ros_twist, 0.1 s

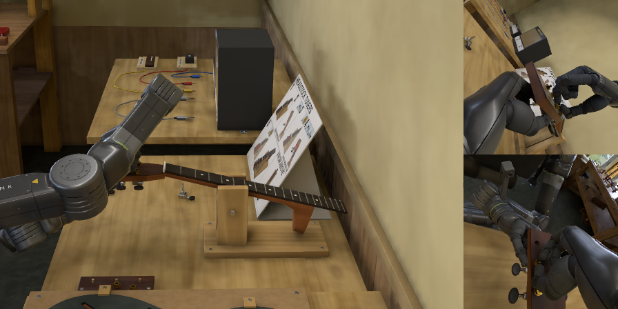R 496 7 195, -1 1 -100, -80 60 1, 2, tips 18 34 107, 18 59 108, 6 43 74, -10 41 66, -21 40 59. L 484 6 173, 93 -24 28, -25 -97 1, 5, tips 15 -33 124, 15 -60 125, 7 -45 63, -11 -43 56, -22 -42 51. Base. Camera 296 -1468 865, 28 88 -39, 96 -29 2

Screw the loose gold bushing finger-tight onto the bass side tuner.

right_twist: {linear: {x: 0.002, y: -0.009, z: -0.002}, angular: {x: -0.01, y: 0.00, z: -0.28}}
right_gripper: {position: 0.000}
right_thumb: {thumb_x: 0.000, thumb_y: 0.010, thumb_z: -0.010}
right_index: {index_x: 0.000, index_y: 0.000, index_z: 0.000}
right_middle: {middle_x: 0.000, middle_y: 0.000, middle_z: -0.011}
right_ring: {ring_x: 0.000, ring_y: 0.000, ring_z: 0.000}
right_little: {little_x: 0.000, little_y: 0.000, little_z: 0.000}
left_twist: {linear: {x: 0.000, y: -0.005, z: 0.000}, angular: {x: 0.00, y: 0.00, z: 0.00}}
left_gripper: {position: 0.000}
left_thumb: {thumb_x: 0.000, thumb_y: 0.000, thumb_z: 0.000}
left_index: {index_x: 0.000, index_y: 0.000, index_z: 0.000}
left_middle: {middle_x: 0.000, middle_y: 0.000, middle_z: 0.000}
left_ring: {ring_x: 0.000, ring_y: 0.000, ring_z: 0.000}
left_little: {little_x: 0.000, little_y: 0.000, little_z: 0.000}
cmd_vel: {linear: {x: 0.000, y: 0.000}, angular: {z: 0.00}}
